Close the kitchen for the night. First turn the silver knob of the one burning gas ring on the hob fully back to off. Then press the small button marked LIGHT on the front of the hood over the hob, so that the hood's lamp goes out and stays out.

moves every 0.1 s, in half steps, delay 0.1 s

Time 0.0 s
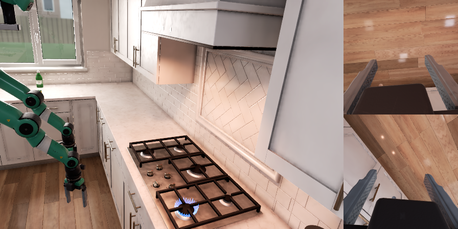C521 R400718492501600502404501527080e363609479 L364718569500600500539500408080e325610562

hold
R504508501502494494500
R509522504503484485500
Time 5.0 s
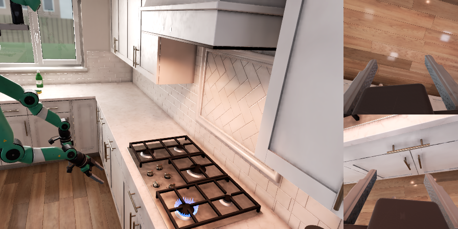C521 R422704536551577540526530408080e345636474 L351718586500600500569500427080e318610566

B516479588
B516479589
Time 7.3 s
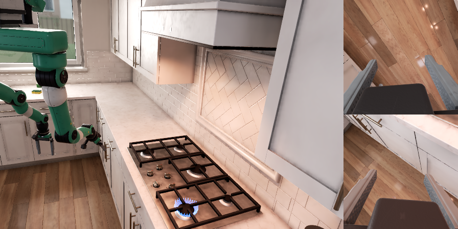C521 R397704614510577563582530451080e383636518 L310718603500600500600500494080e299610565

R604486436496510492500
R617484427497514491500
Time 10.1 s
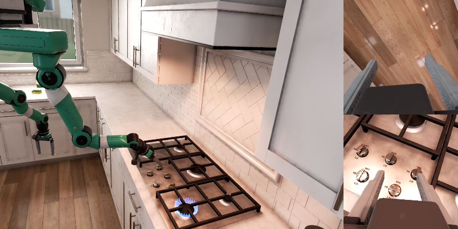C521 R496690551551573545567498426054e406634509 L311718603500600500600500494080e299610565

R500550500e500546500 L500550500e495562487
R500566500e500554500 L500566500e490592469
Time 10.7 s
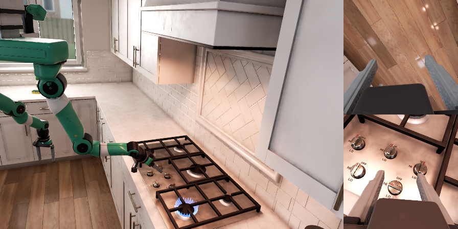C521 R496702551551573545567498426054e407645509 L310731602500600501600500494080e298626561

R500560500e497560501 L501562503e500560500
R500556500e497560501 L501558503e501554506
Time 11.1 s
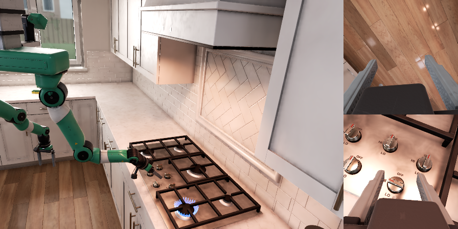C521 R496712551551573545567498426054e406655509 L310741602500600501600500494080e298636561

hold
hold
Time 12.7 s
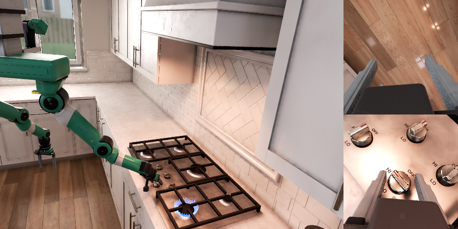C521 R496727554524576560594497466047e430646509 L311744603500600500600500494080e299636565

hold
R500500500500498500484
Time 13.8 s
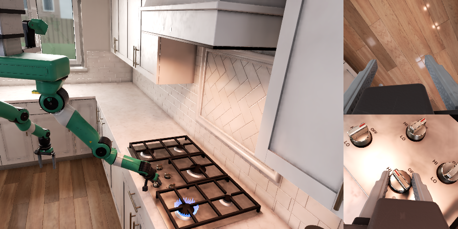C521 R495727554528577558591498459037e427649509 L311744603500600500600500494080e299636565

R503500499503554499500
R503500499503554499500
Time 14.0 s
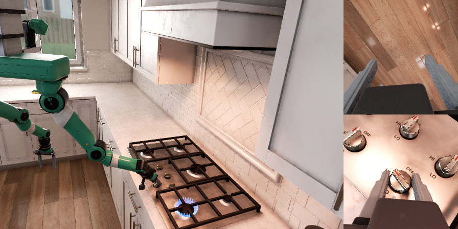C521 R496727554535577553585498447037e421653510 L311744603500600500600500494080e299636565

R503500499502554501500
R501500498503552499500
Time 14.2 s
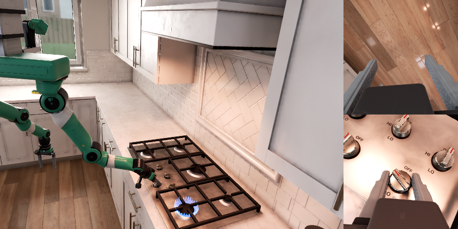C521 R496727554543577548576498435037e415656511 L311744603500600500600500494080e299636565

R501500498503552499500
R501502498503552499500
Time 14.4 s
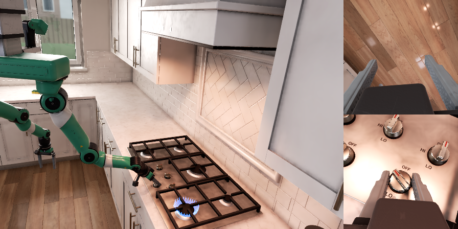C521 R496727554549577541565499424037e412657511 L311744603500600500600500494080e299636565

R501502498503554499500
R501502498503554499500
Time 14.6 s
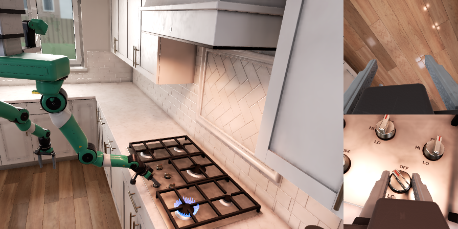C521 R496727553555577534554499416037e409658513 L311744603500600500600500494080e299636565

R501502498503552499500
R500502500502552501500
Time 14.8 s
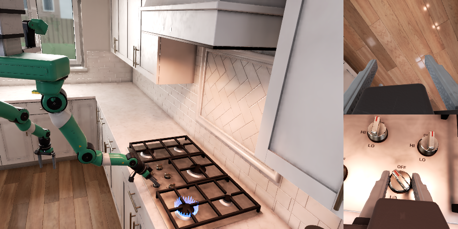C521 R497727553559576526540499408037e407659514 L311744603500600500600500494080e299636565

R498502499502552501500
R498502499502554501500
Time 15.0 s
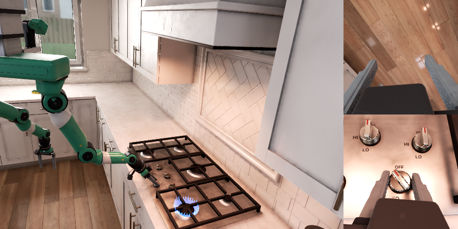C521 R497727553563576517526500404037e407658516 L311744603500600500600500494080e299636565

R498502499503552499500
R498502499504552501500
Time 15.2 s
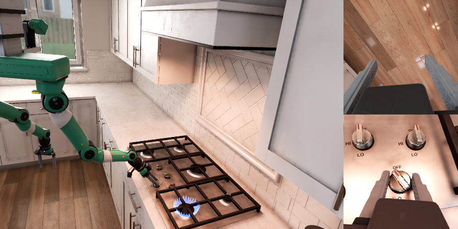C521 R497727552564576508512500401037e408657519 L311744603500600500600500494080e299636565

R498504499504552501500
R497504501503554502500
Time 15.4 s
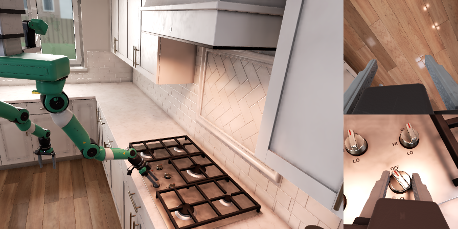C521 R497727552565576499497501400037e410656522 L311744603500600500600500494080e299636565

R497504501503552502500
R497504501503544502500 L499500502
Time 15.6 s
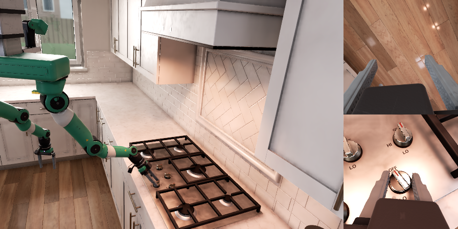C521 R497727552564576489482501402037e413653526 L311744602500600500600500494080e299636565

R499504502503534499500
R498504503502522501500
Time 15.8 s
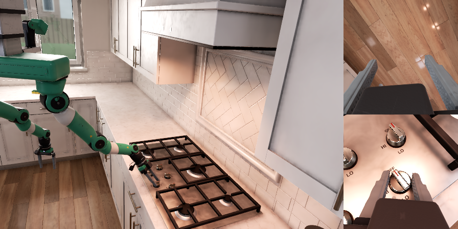C521 R497726552562576481469502405036e417649531 L311744602500600500600500494080e299636565

R498504503504512501513
R497504505503506502500
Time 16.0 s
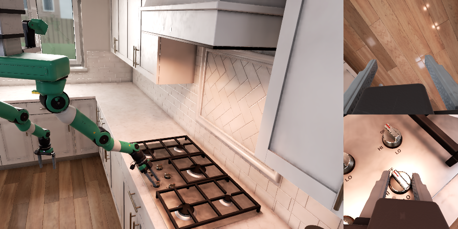C521 R497726551561575476462501407036e421644536 L311744602500600500600500494080e299636565

hold
hold
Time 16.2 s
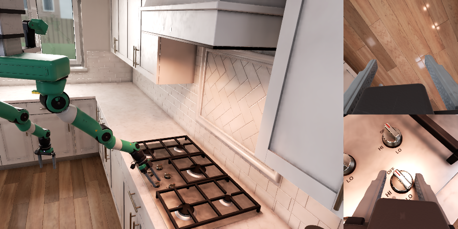C521 R496727552560576476460503408050e422643537 L311744603500600500600500494080e299636565

hold
hold
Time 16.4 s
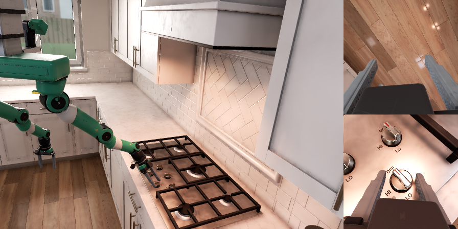C521 R496727552560576476460502408049e422642537 L311744603500600500600500494080e299636565

R503494499499494494500
R504486501499484487500
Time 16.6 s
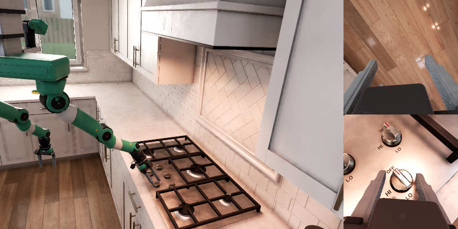C521 R496727552560576476460502408049e422642537 L311744603500600500600500494080e299636565

R504476501499474480500
R504464501498466474500
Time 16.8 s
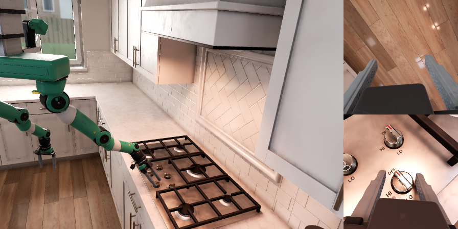C521 R497726552564574478464503407049e420645535 L311744603500600500600500494080e299636565

R505450503498464467500
R505436503499462466500
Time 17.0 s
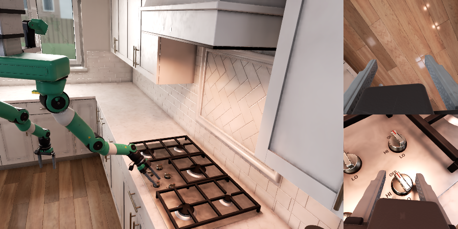C521 R497723552570570484473505404049e413652529 L311744603500600500600500494080e299636565

R501422506500462461500
R499408504500464461500
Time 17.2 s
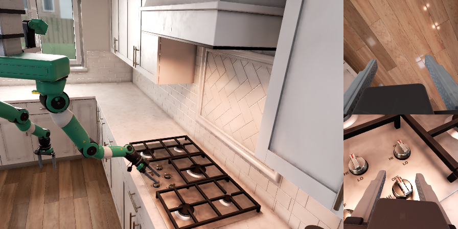C521 R498718553577563492484507402049e407656524 L310744603500600500600500494080e299636565

R494388505502468458500
R491370506502472458500
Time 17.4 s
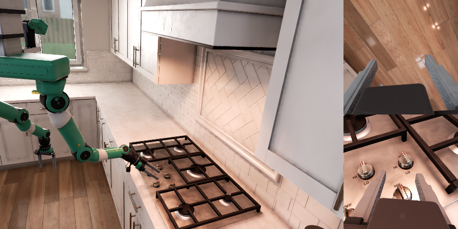C521 R498711553584554500495509401049e401660518 L310744603500600500600500494080e299636565

R490354508503476456500
R489346509504480459492
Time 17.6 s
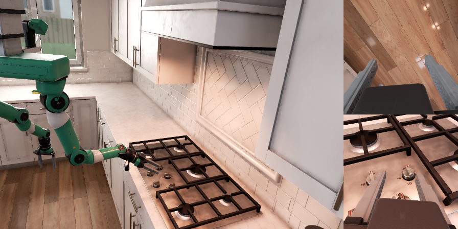C521 R497700554589545508504510401049e395662514 L310744603500600500600500494080e299636565

R488342511503486461500
R488342511503490463485
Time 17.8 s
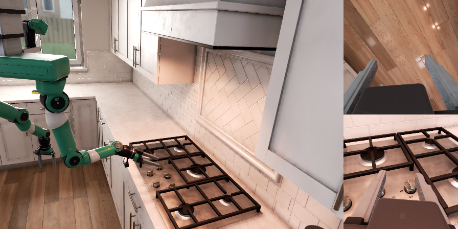C521 R496688554593534513510510401042e391663510 L310744603500600500600500494080e299636565

R489342512503494463500
R489342512503496463491
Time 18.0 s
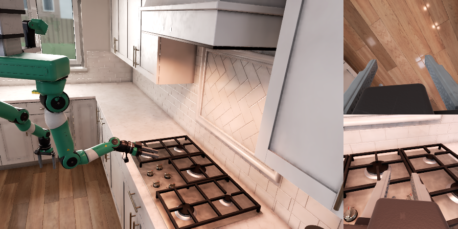C521 R495676555595525516514510401034e388664508 L310744603500600500600500494080e299636565

R490342515502498465500
R490342515502500465492
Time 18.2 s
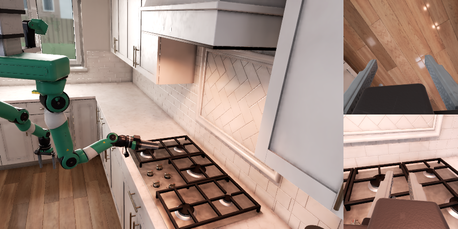C521 R494663556597516517516509402025e387664508 L311744603500600500600500494080e299636565

R492342516503500468500
R492342516503500468492
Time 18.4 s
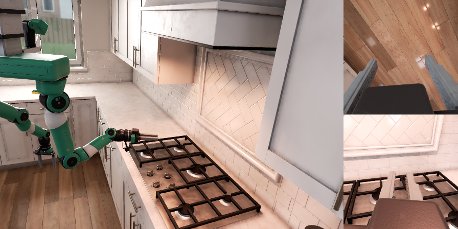C521 R493651558598507517517508402017e388664508 L311744603500600500600500494080e299636565

R493342514503500468500
R493344514504498466493
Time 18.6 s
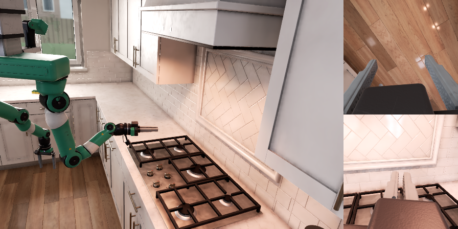C521 R492638559598498517517507402007e390663510 L311744603500600500600500494080e299636565

R492344512504498466500
R492344512504496466500
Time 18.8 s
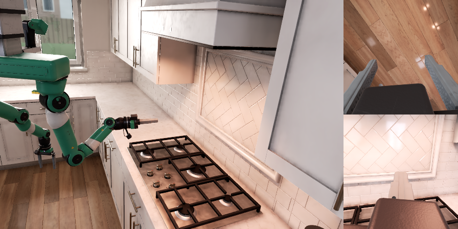C521 R492625560598489518518507402000e392663513 L311744603500600500600500494080e299636565

R492344512504496466500
R492344512504496466500
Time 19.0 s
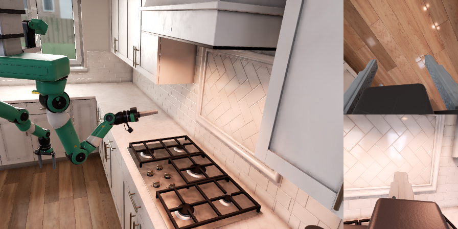C521 R491613561596480518520506402000e395662516 L311744603500600500600500494080e299636565

R489344509505494467500
R488344507505494467500
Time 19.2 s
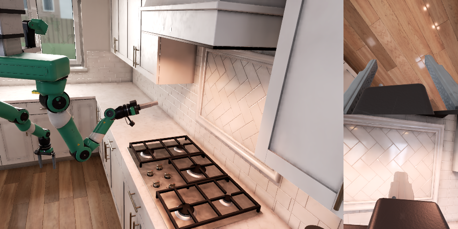C521 R491600562594472519522505402000e399660519 L311744603500600500600500494080e299636565

R487344505504492469500
R486344503504492469500
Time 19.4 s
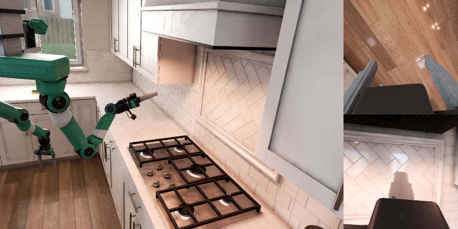C521 R490591562592465520523505403000e403658523 L311744603500600500600500494080e299636565

R484344502506492470500
R483346500506492470500
